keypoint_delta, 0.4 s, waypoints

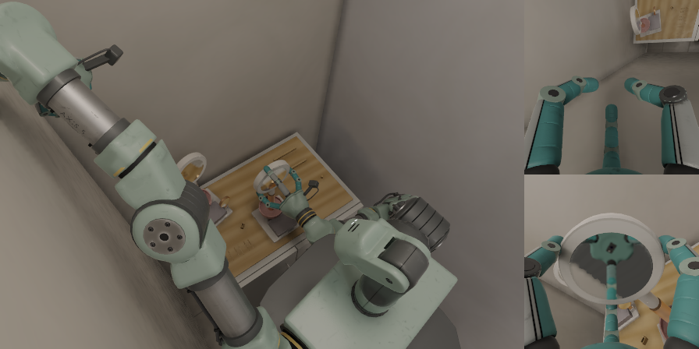R 16 1003 592, -59 -1 81, 21 96 16, 121, tips 0 -70 147, 60 34 147, -57 33 147. L -321 493 450, -14 89 43, 84 34 -43, 40, tips 0 28 147, 24 -14 146, -24 -14 147. Base. Camera 1265, -1 86 52, 100 2 0

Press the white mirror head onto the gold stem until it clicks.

R498520502503516502498487497t500550495i439465483m559466482 L500501500503501498495498502i500500500m500500500 B500500500
